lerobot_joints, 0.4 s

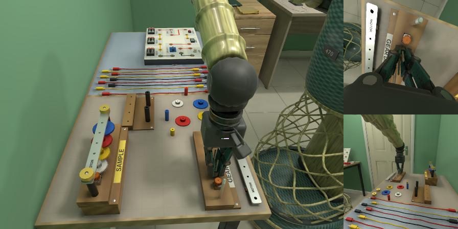R joints 106 1 70 91 -74 -71 2, 650 259 51, 0 1 -100, 99 -13 0, 12. Torso joints 552. Camera 817 577 499, -14 -75 -65, -98 18 1
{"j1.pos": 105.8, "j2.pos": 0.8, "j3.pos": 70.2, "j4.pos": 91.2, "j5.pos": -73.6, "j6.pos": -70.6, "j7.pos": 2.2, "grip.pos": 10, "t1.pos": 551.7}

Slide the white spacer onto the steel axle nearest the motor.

{"j1.pos": 105.5, "j2.pos": 0.6, "j3.pos": 69.7, "j4.pos": 91.1, "j5.pos": -73.8, "j6.pos": -70.0, "j7.pos": 2.1, "grip.pos": 20, "t1.pos": 551.7}
